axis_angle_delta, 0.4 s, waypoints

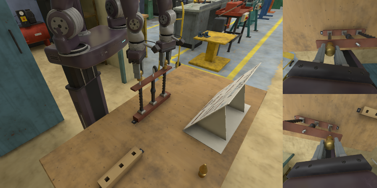R 309 -90 274, 0 1 -100, 8 -100 0, 31. L 377 99 253, -1 0 -100, -53 -85 1, 31. Base. Camera 588 -657 629, -35 72 -60, 92 40 -5

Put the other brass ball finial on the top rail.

right position: -0.1 0.0 -0.1; rotation: 0.21 -0.98 -0.02 0.1; gripper: 0.0
left position: 0.0 0.0 0.0; rotation: 0.95 -0.31 -0.10 0.4; gripper: 2.1
base: 0.0 0.0 0.0
